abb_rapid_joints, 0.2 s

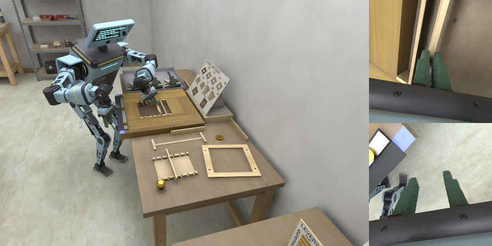R joints 115 61 -74 87 87 -100 10, 546 -424 924, 0 1 -100, 27 -96 -1, 40. L joints 123 -1 -99 73 68 -97 30, 591 3 877, 36 35 -86, -60 -62 -50, 6. Torso joints 357. Base. Camera 1496 -1259 1712, -39 74 -54, 87 49 4
T_ROB_R: MoveAbsJ [114.6,60.9,-74.0,87.2,87.0,-100.3,9.8], vmax, fine, tool0;
T_ROB_R: g_MoveTo 39.9;
T_ROB_L: MoveAbsJ [122.6,-1.4,-98.7,73.3,68.1,-97.1,30.0], vmax, fine, tool0;
T_ROB_L: g_MoveTo 5.8;
Set_torso [357.2];
Set_base [0.0,0.0,0.0];

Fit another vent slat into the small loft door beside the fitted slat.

T_ROB_L: MoveAbsJ [122.2,-1.1,-99.0,73.2,67.7,-96.6,29.9], vmax, fine, tool0;
T_ROB_L: g_MoveTo 0.0;
